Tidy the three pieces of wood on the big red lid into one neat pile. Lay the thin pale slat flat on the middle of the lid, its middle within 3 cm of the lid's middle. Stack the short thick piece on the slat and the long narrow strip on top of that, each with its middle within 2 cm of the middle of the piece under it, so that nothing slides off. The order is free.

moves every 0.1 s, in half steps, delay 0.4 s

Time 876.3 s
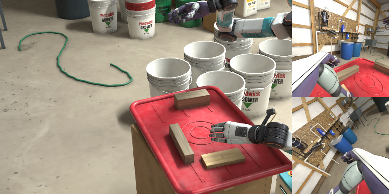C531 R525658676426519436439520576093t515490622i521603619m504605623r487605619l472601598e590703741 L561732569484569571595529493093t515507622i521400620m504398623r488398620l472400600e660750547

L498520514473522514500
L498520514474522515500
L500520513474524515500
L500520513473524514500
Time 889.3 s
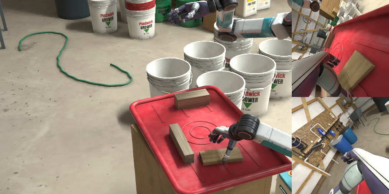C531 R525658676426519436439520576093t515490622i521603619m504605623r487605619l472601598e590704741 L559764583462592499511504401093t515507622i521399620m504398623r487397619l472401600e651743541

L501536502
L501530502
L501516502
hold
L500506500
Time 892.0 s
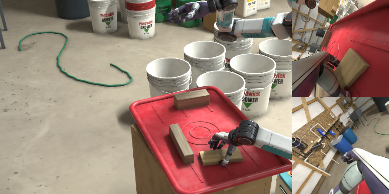C531 R525658676426519436439520576093t515490622i521603619m504605623r487605619l472601598e590704741 L559771583462592497512502401078t512500622i521406622m504408623r487407619l472406603e653745542

Lt505460493i499523499m500512499
L500502500t506455490i499524498m500512498
L500490500t507454488i500526497m500514497r500502500l501502500
L500470503t506458490i500525498m500513498r500504500l501503501
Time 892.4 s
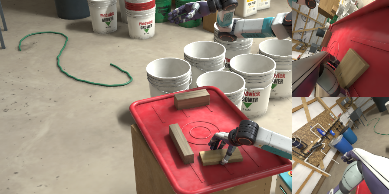C531 R525658676426519436439520576093t515490622i521603619m504605623r487605619l472601598e590704741 L559771583462592498512502401067t512496622i521414623m504413623r487415619l472413605e653745542

L499442506t505463492i499523498m500513498e485492497
L499424506501498502500t503470494i499520499m500511499
L499446506t502478497i499516500m500508499r500501500
Lt500485498i500512500m500506499
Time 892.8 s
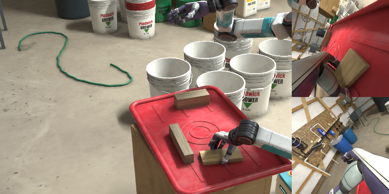C531 R525658676426519436439520576093t515490622i521603619m504605623r487605619l472601598e590704741 L559770583462593498512503401064t513493623i521414623m504414623r487418619l472418606e653745542

Lt500489498i500510500m500505499r500499500
L500498500t499493499i500509501m500505500
L498496501500498500500t499496499i500507501m500504500
L496484511500494500500t499497499
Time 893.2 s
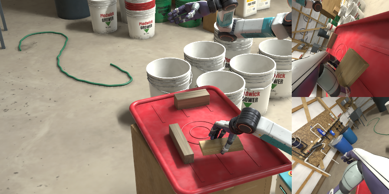C531 R525658676426519436439520576093t515490622i521603619m504605623r487605619l472601598e590703741 L559758584462592498513503401065t514493623i521413623m504414623r487420619l473420607e650742541

L491472527500488500500t499492498i500509500m500505499r501500500
L484472545499478498500t499486498i499511500m500506499
L481482557499468498500t500479497i499515500m500508499
L478488563500464500500
L477492566500462500500t500482497i500514500
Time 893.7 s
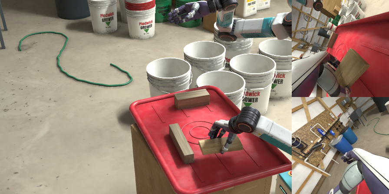C531 R525658676426519436439520576093t515490622i521603619m504605623r487605619l472601598e590704741 L559757585462592497515504401067t513495623i522413623m505413623r487420619l473420607e649742541

L477494566498462501500t500484498i500513500e471522563
L477498566498464501500t500485498i499512500e470522569
L476500564500464500500t500487498i499511500m499507499
L476504564500462500500t500488498i499510500m499506499
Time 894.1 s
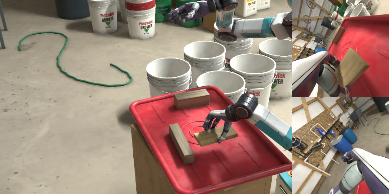C531 R525658676426519436439520576093t515490622i521603619m504605623r487605619l472601598e590704741 L555753596464593489536503407065t512494623i521414623m505413623r488420619l473420607e643745548

L476506564498462501500t500490499m499505500e467502556
L478510563498464501500t500492499i500509501m500505500e461488538
L478526557498468501500t500493499i500508501e463482524
L480544553500472500500t500494499e470486520
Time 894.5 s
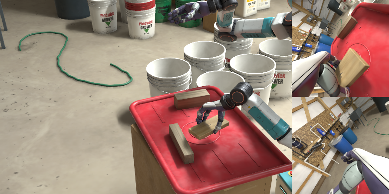C531 R525658676426519436439520576093t515490622i521603619m504605623r487605619l472601598e590704741 L550753610469593479561502421065t512494623i521414623m505413623r488420619l473420607e636749563

L488558534500482500500t500490498i500511500m500507499e493498513
L497566512t500484498i500513500m500508499e515512503
L502556499t500483498i499513500
L502536499t500485498i499512500
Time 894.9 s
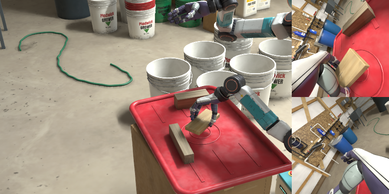C531 R525658676426519436439520576093t515490622i521603619m504605623r487605619l472601598e590703741 L545756623476592470580501440066t512494623i521413623m504413623r488420619l473420607e628747572

L501516502t500487498i499511500m500507499
Lt500488498i500510500
Lt501490499m500505500
Lt502491499i500509501
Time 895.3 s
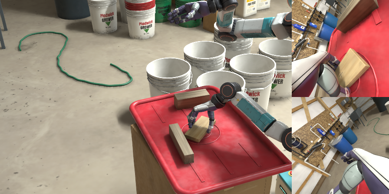C531 R525658676426519436439520576093t515490622i521603619m504605623r487605619l472601598e590704741 L543769627479592468585501447065t512494623i522414623m505414623r488420619l473420607e629748574

Lt501493499i500507500m500504500
L502502499t500497500i500503500m500502500
Lt499500500i500501500m500500499
L502500499t500501500i500499500r500499500l500499500
Lt500501500m500499500r500498500l500498500
L500498500t500501500i500499500
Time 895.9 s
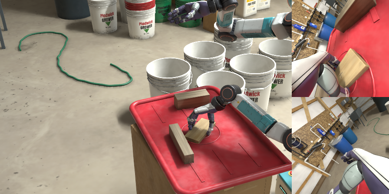C531 R525658676426519436439520576093t515490622i521603619m504605623r487605619l472601598e590704741 L543771628478592468585502447066t512494623i522413623m505413623r488420619l473420607e630749574

L500496500t500503500i500498500m500497501r500496500l500497499
L500482500t501505499i500493499m500494500r500490500l500493498
L500464503t502506499i500492499m500491500r500483499l500489496
L500444520501510502500t503506499i500493498m500491499r500488500
L499432538501520504500t502503500m500495500r500493500l500492497
L497438558501528504500t502501500m500499500r500498500l499494497
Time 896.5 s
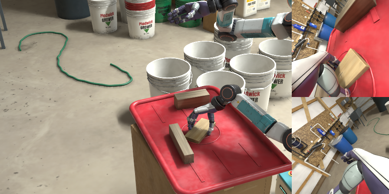C531 R525658676426519436439520576093t515490622i521603619m504605623r487605619l472601598e590704741 L543770627479592468584501447072t511497623i522410622m505410623r488417619l473417606e630749574

L496452574501532504500i499500500r500499500
L496466584502534506500
L496474589502536506500
L494480588502536506500
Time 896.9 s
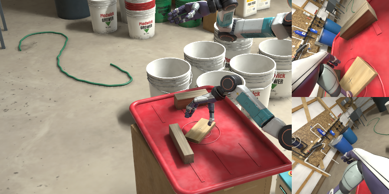C531 R525658676426519436439520576093t515490622i521603619m504605623r487605619l472601598e590704741 L543758633473592471579503438087t514503622i522402621m504401623r488402619l473406602e625746575

L494486588503536508500
L494488590503536508500e467470523
L495492592503536508500e453450508
L494498588502534506500e448436502
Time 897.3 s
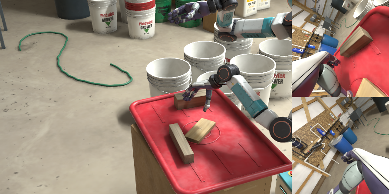C531 R525658676426519436439520576093t515490622i521603619m504605623r487605619l472601598e590704741 L542751652464591480560507420086t515503622i521402621m504401623r488401619l472403601e618742582

L495504582504530505500e451434508
L495514562502520503500e465448510
L497524538e479470509
L499516518e491486505
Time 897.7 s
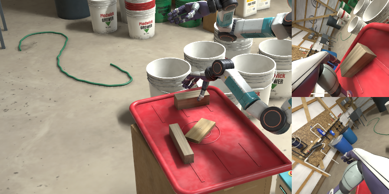C531 R525658676426519436439520576093t515490622i521603619m504605623r487605619l472601598e590704741 L540749672455589493536510407086t515503622i521402621m504401623r488401619l472403601e611734587

hold
hold
hold
L500516500500502500500t500498500i500501500m500501500r500502500l500501500e498496494
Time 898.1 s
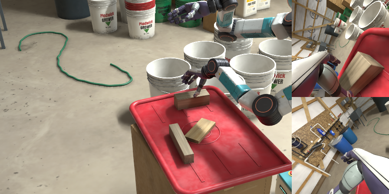C531 R525658676426519436439520576093t515490622i521603619m504605623r487605619l472601598e590704741 L540753685453588499524511404086t515503622i521402621m504401623r488401619l472403601e603723589

L502532499r500503500l500503501e494490489
L500544497500502500500t500488501i500505501m500503500l500502501e496490488
L502546499t500499500i500497499m500501500l500496498e497492492
L500540500t500501500i500499500m500502500l500498499e498494497
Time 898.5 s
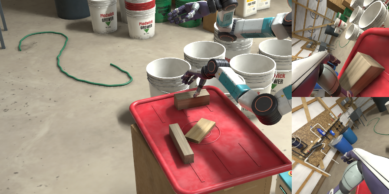C531 R525658676426519436439520576093t515490622i521603619m504605623r487605619l472601598e590704741 L540753685453588499524512404086t515503622i521402621m504401623r488401619l472403601e602723590

L500528500t500503499i500501500m500502500r500501500l500502501e499496498
Lt500501500r499500500
L503502500r499500500
Lr500499500
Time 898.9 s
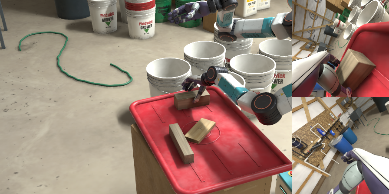C531 R525658676426519436439520576093t515490622i521603619m504605623r487605619l472601598e590704741 L540763685453588500523512403079t515497622i521403621m504403623r488404619l472403601e601721588

L500500500
Lt500499500i500511502m500502500r501503500
Lt500496500i500515502m500505500r500507500l500502501
Lt500492500i500512501m499508500r500510500l500505502
Lt500490500i500501500m499510500r500510500l501508503
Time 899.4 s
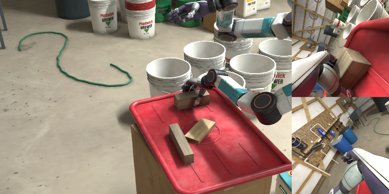C531 R525658676426519436439520576093t515490622i521603619m504605623r487605619l472601598e590704741 L540765685453588500523512403079t515500622i521406621m504405623r487404619l472406602e601721588

Lt500490500m500511500r500505500l501509503
Lt500496500i500504500m500501500r500506500l500508502
Lt501482498i500517499m500502499
Lt503465493i500527497m500507499r500506500
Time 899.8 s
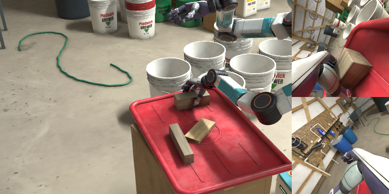C531 R525658676426519436439520576093t515490622i521603619m504605623r487605619l472601598e590704741 L540765685453588500523512403067t515496622i521419623m504410623r488411619l472408603e601721588

L500496500t503460489i500525496m500509498r500506500
L500482500t504457487i499529494m500512498r500507500l500501500
L502462499t503456486l501504501e487470490
L502438493t502459487i499527495m500510498l501506501e477448480
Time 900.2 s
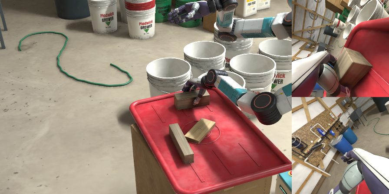C531 R525658676426519436439520576093t515490622i521603619m504605623r487605619l472601598e590704741 L540765685453588500523512403058t515492622i521420623m504416623r488417619l472418606e601721588

L503428488500498500500t501463490i500523497m501508499e480450477
L501452489t500469492i500520497m501506499r501504499e489472486
Lt499476494i500516498m501504499r501503500
L500496500t499480496i500514499m500503500
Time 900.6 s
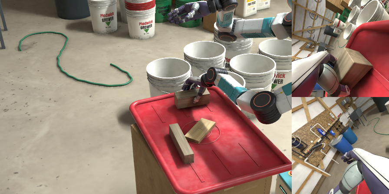C531 R524658676426519436439520576093t515490622i521603619m504605623r487605619l472601598e590703741 L540762685453588500523512403054t516490623i521422623m504420622r487419620l472420606e600718587

Lt498484497i500512499m500502500r500502500
Lt498487497i499511499r500502500
Lt498488497
L503496490500498500500m500502500r500502500
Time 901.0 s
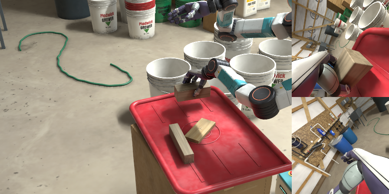C531 R525658676426519436439520576093t515490622i521603619m504605623r487605619l472601598e590704741 L540752683453588499524512404055t516490623i521421623m504420622r488419619l473425607e597711584

L504494472500494500500
L505492451500486500500t498486497i500512499m500503499
L507490437499476498500t498485497i500514499m500504499
L506488430499468498500t498484497i500515499
